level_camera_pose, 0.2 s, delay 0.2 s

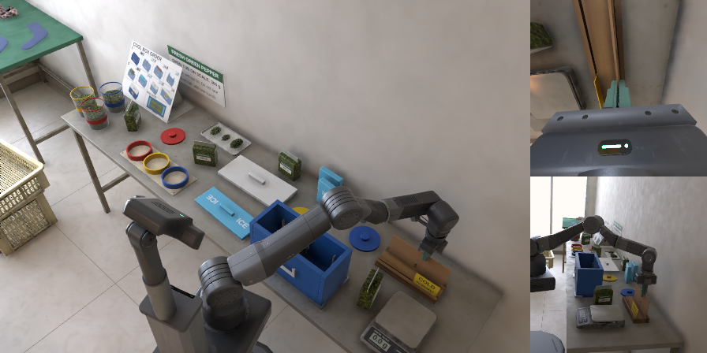R 570 1343 924, 0 100 0, 68 0 73, 2. Base. Camera 2261, 0 71 70, 100 0 0
R643836481500600500568500573002 B500500500

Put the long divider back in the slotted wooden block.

R643839481500600500567500574030
